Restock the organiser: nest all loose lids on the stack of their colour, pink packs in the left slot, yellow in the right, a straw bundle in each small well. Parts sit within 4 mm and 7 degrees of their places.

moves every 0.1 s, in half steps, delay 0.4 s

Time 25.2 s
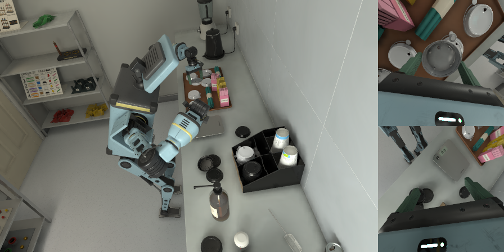C545 R483732489491584553553459574110e436706407 L475769635504598478414492450088e406726686

R515482544538522542500 L535436399479552470500e561480474
R515482544538520544500 L533438397479552468500e564480469
R515482544539516546500 L531440395480548466500e560480468
R516480542539512546500 L529438394480546462500
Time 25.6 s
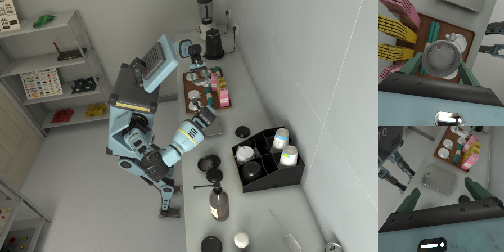C545 R486729499486560579579459545110e437710406 L484756613506592461400503492088e420721682

R516482542539508548500 L525436394480546460500
R518482540537506548500 L521438396482544458500
R518482540537502550500 L519438397483542456500
R516480538539498550500 L517436397481542454500e551490457
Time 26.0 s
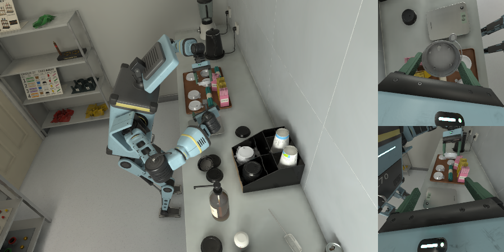C545 R490725509484530594595478523110e440716407 L491743591508583444408528527088e434716676

R516480538539494548500 L513436399481540452500
R516480536539492546500 L508436402483536450500
R515484532536490542500e533546534 L507444414485530454500
R513488526530490537500 L504450426486524460500
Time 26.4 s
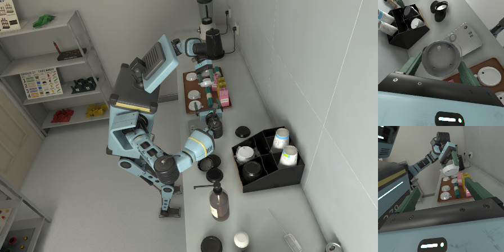C545 R494721518484496599598509517110e447724410 L495729568511571430435558549088e447714667

R510490517521492526500 L501464450491516473500
R505494511512494515500 L501478470494510483500e512494483
R501496506505498507500 L501490486497506492500
hold
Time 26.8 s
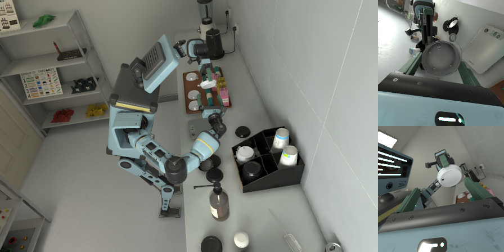C545 R497717526485462591589536529110e455735417 L498716546513557419475581553088e458713656

hold
hold
R500496504500498500497
R499492512
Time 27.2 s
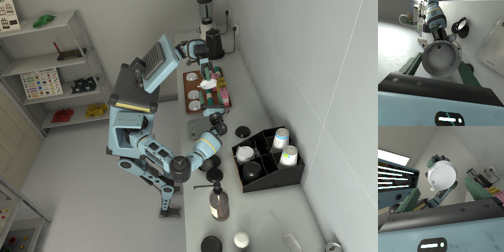C545 R499716528487451586582544537110e458740421 L498710539513550415492586550088e461712651

R499486524502500498500
R499482532502500498500
R500480536502498500500
R498478536
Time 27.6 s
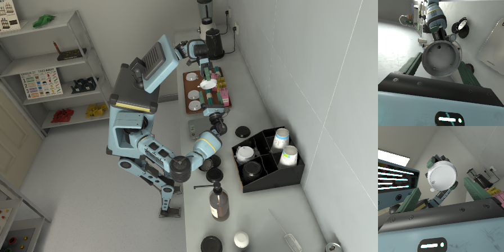C545 R499715529487451586581544538107e458740421 L498710538513550415492586550088e461712651

R497482530
R496486522e511490513
R499492514
R499496508
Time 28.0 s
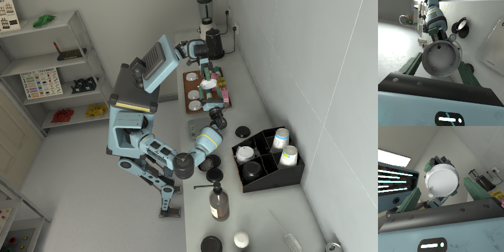C545 R498711536485449585581543539107e461740426 L498710539513550415492586550088e461712651

R500498504 L500502500
hold
R500500500
R500500500500500498497
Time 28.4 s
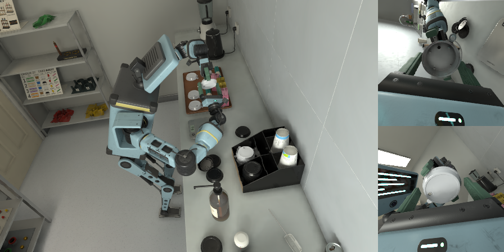C545 R498708541486449585581543539107e464738429 L498710539513550415492586550088e461712651

hold
R500500500500500500497
hold
R500500498500500500497
